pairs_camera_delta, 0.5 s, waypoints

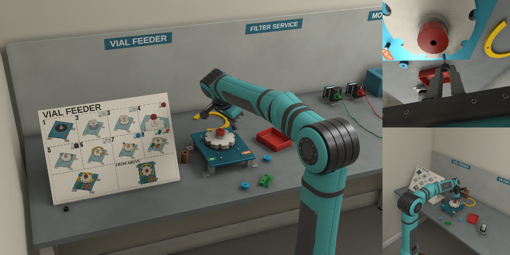R 162 -9 1745, 37 61 71, -59 -43 68, 15. Camera 1012, 2 -85 -53

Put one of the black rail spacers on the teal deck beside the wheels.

position x=+0 y=+12 z=+7 grip=-15
